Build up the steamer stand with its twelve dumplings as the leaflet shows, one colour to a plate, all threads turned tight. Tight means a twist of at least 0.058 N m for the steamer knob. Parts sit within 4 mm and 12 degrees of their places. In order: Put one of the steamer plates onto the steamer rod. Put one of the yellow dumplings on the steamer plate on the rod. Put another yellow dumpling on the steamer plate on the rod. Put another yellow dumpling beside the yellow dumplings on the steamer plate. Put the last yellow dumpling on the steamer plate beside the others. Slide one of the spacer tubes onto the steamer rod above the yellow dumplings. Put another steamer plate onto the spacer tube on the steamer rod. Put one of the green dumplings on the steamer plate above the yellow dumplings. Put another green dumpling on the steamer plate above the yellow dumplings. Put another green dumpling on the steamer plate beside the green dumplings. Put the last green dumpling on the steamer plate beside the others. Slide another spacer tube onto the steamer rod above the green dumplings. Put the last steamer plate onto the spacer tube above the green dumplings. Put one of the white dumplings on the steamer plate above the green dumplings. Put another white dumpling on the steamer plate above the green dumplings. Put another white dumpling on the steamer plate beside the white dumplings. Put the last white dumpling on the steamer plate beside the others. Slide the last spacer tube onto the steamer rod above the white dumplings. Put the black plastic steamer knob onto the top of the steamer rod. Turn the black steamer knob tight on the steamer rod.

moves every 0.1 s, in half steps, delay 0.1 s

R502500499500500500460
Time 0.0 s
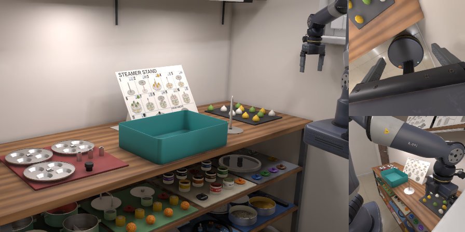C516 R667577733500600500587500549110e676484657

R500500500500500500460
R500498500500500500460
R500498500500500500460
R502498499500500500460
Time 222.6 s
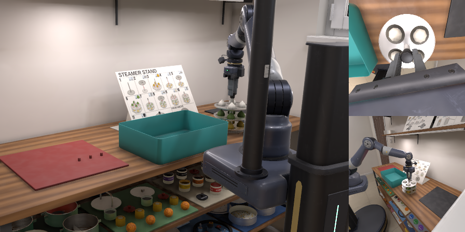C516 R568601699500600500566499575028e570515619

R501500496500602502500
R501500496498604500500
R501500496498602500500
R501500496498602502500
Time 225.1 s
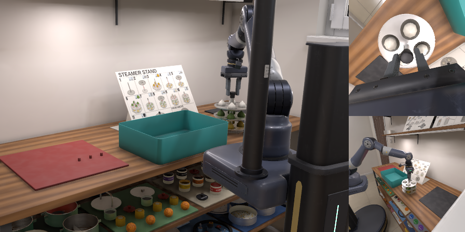C516 R568601699500600500405500468037e570515620

R500498498500476500500
R500498498500432500500
R500498498500404500500
R500498498500396500500
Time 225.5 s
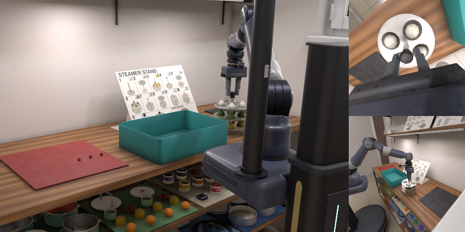C516 R568601699500600500416500446037e570515620

R500498498502394500500
R502498498502394500500
R502498498500394500500
R500498498500394500500
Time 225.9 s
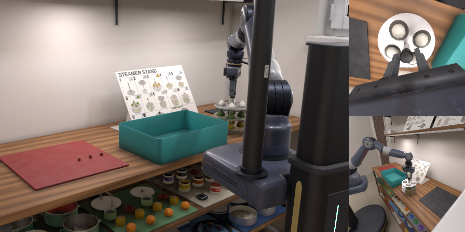C516 R568601699500600500479500402037e570515620

R500498498500394500500
R500498498500394500500
R500498498500396500500
R500498498502394500500
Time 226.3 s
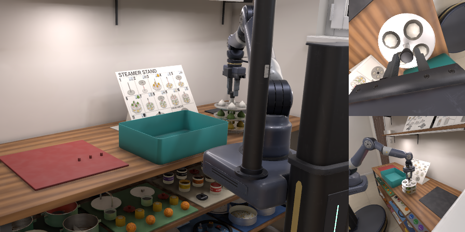C516 R568601699500600500556500417037e570515620

R500498498502394500500
R500498498500396500500
R500498498500396500500
R500498498500394500500
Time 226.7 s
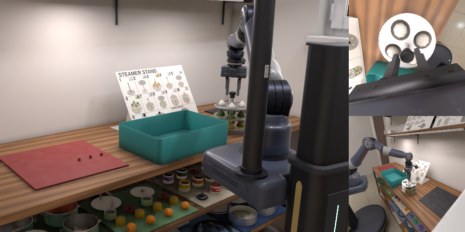C516 R568601699500600500599500483037e570515620

R502498498500394500500
R502498498500394500500
R500500498502394500500
R500498498502396500500
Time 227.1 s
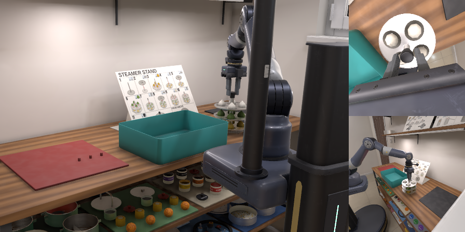C516 R568601699500600500580500559037e570515620

R500498498500396500500
R500498498500394500500
R500498498502392500500
R500498498502396500500
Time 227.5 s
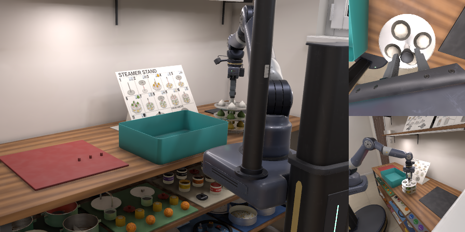C516 R568601699500600500513500599037e570515620

R500498498500396498500
R500498498500394498500
R500498498502394500500
R503498496502394502500
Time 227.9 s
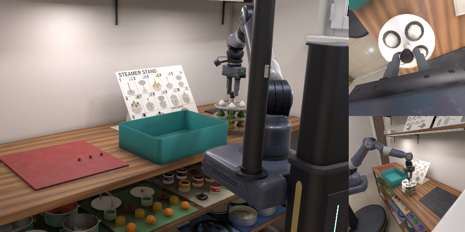C516 R568601699500600500438500579037e570515620

R502498498500412500500
R500498498500446500500
R498498498500472500500
hold
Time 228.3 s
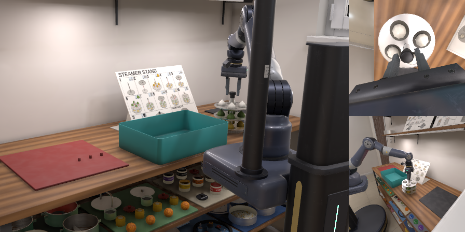C516 R568601699500600500404500527037e570515620

hold
hold
R502500498500500500463
hold
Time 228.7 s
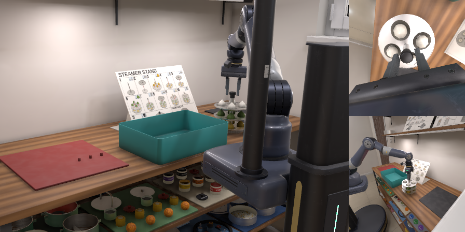C516 R568601699500600500403500523036e570515620

hold
R500498498
R500498498500524500500
R500498498500568500500
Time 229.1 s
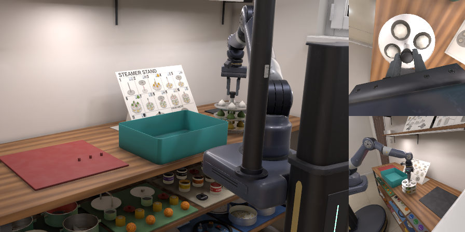C516 R568601699500600500403500525028e570515620

R500498498500598500500
R500498498500606500500
R500498498500606500500
R500498498500608500500
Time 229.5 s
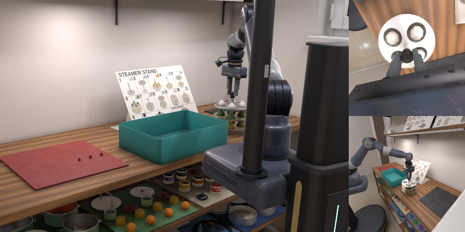C516 R568601699500600500444500583028e570515620

R500498498500606500500
R500498498500606500500
R500498498500608500500
R501498496500608500500
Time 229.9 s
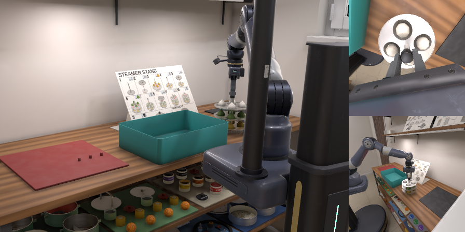C516 R568601699500600500512500599028e570515620

R501500496500606500500
R501500496500606500500
R501500496498606502500
R501500496500606502500
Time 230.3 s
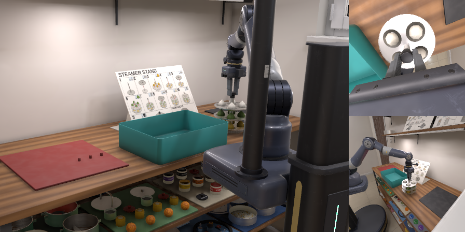C516 R568601699501600500586499551028e570515619

R501500496500608502500
R501500496500608502500
R501500496500606502500
R501500496500606502500
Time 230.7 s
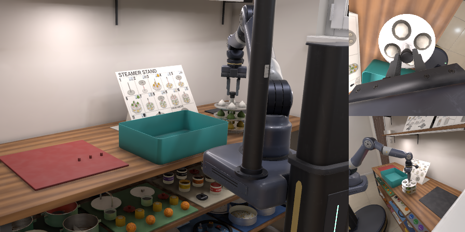C516 R568601699501600500596499472028e570515620

R501500496500608502500
R499500496500608502500
R499500496500606502500
R498500498500606502500
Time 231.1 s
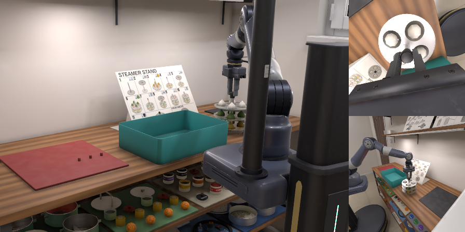C516 R568601699501600500545500411028e570515620

R498500498500608502500
R499500496500606502500
R498500498500604502500
R498500498500608502500
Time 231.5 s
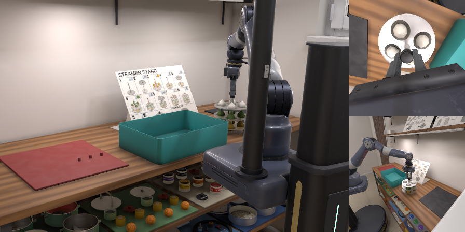C516 R568601699500600499466500406028e570515620

R498500498500608500500
R498500498500608500500
R500500498500582500500
R500500498500540500500
